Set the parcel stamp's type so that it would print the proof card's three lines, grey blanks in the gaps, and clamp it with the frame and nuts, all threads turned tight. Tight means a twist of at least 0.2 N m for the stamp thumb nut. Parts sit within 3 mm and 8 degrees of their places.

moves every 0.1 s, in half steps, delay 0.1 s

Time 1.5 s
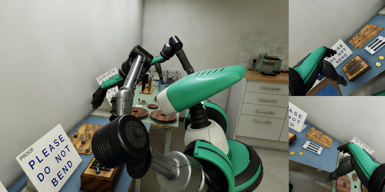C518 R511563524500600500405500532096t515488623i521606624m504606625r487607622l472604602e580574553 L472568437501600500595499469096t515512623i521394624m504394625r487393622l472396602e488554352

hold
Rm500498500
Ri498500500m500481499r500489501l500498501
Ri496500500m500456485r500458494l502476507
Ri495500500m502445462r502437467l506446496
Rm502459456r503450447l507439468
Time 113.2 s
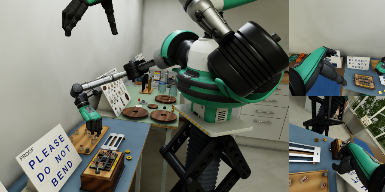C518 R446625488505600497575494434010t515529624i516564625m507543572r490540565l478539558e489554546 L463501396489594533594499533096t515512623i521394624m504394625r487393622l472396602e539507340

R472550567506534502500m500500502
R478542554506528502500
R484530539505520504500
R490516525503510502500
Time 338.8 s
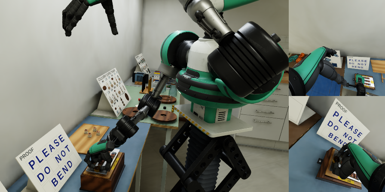C518 R463629425500600501405500530009t516530607i518563608m506545563r490541557l479541551e510588499 L463501396489594533594499533096t515512623i521394624m504394625r487393622l472396602e539507340

R500502500500514500500
R500502500502512501500
R500502500502512501500
R500502500500512500500
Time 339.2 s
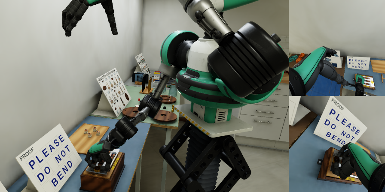C518 R463629425500600501408499538009t515530607i518563608m507545562r490542556l478542551e511588496 L463501396489594533594499533096t515512623i521394624m504394625r487393622l472396602e539507340

R500502500501512498500
R500502500501512498500
R500502500500512500500
R500502500500512500500
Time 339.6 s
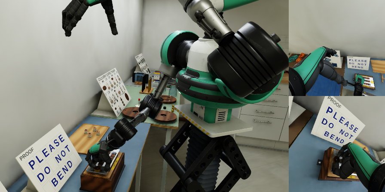C518 R463629424500600501411500546009t514530607i518563608m507545562r490542556l478542551e511588494 L463501396489594533594499533096t515512623i521394624m504394625r487393622l472396602e539507340

R500502500500512500500
hold
R500502500502504501500
Rt509523487r499501500
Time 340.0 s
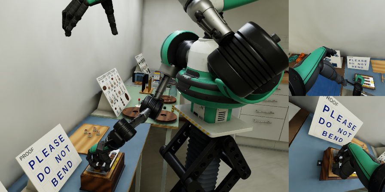C518 R463629424500600500414500552009t513530607i518563608m507545562r490542556l478542551e512588492 L463501396489594533594499533096t515512623i521394624m504394625r487393622l472396602e539507340

hold
Rt507518491i503483490r500501500
Rt502506497i501493497r501500500
R497502498500498500500t498500500i498500500
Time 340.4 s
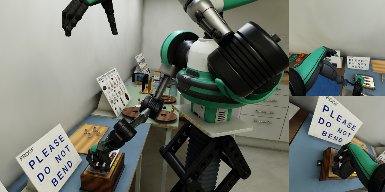C518 R463629425500600501415499552010t515530607i521563608m507545562r490543556l478542551e512588492 L463501396489594533594499533096t515512623i521394624m504394625r487393622l472396602e539507340

R495502496500492500500t497499500i493502500r500499500
R498502499500484500500t499497500i498502500
R499500502500474500500t500497501i499503500e486500530
R500496503500468500500t500494500i498507500m500499502r500500501l500499501
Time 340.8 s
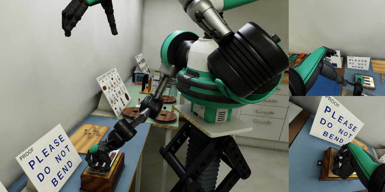C518 R463629424500600501412499547012t513528607i518565608m507545562r490542556l478542551e512588493 L463501396489594533594499533096t515512623i521394624m504394625r487393622l472396602e539507340

R499484502500478500500t502494499i498509499m500499506r500499502l500499503
R500470503500490500500t503495499i499506499m500499508r500499506l500499503
R503446515500494500500i500502500m500499507r500499505l501499506
R505430535500492500500m500500506l500500504
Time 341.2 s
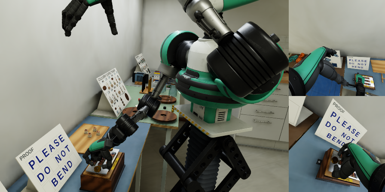C518 R463626425500600501405499532022t515522606i516573608m507544568r490541559l478541553e509588498 L463501396490594533594499533096t515512623i521394624m504394625r487393622l472396602e539507340

R510428564500488500500t501500500i500499500r500500502l500500502
R514436588500484500500r500500502l500500502e493492589
R516448586500486500500
R511460570503490500500r500500502
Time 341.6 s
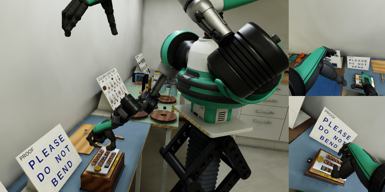C518 R465611437499600500403499524022t516521606i517573608m507544574r490541563l478540557e508587511 L463501396490594533594499533096t515512623i521394624m504394625r487393622l472396602e539507340

R508476545503494500500r500500502
R504486524l500499501
R503494512501498498500l501499501
hold
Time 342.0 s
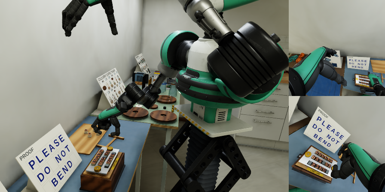C518 R467605448499600501402499519022t516521606i517573608m506544574r490540565l478539559e508585522 L463501396489594533594499533096t515512623i521394624m504394625r487393622l472396602e539507340

R500498503500500500500
hold
R500500500
hold
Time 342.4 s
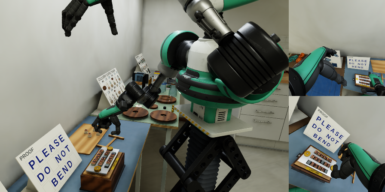C518 R467604449500600501402500518022t516521606i517573608m506544574r491541566l479539559e508585522 L463501396489594533594499533096t515512623i521394624m504394625r487393622l472396602e539507340

hold
hold
hold
hold
